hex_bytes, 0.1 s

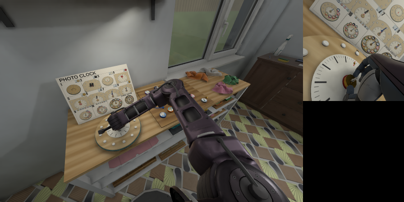R -197 522 347, -1 100 3, -39 -3 92, 12, tips 15 22 90, 14 55 91, 5 36 59, -9 33 53, -18 33 48. Base. Camera 556, 0 67 74, 100 0 0

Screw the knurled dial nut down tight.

8008008008027E9A24FFF80180D8008008008008008008008008008007FA8007EF800800800
